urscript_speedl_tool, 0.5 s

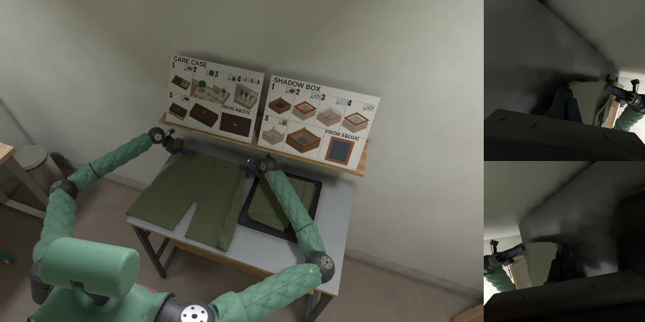R 15 1266 1005, -59 67 45, 67 72 -19, 3. L -278 1267 1107, 74 67 -2, 64 -72 -27, 4. Base. Camera 2101, 0 77 64, 100 -1 0

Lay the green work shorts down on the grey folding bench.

speedl(in_tool([0.007, 0.004, 0.005, 0.00, 0.00, 0.00]), a=5) # right
rq_move(254) # right
speedl(in_tool([0.007, -0.004, 0.007, 0.00, 0.01, 0.00]), a=5) # left
rq_move(255) # left
set_base([0.000, 0.000, 0.000])
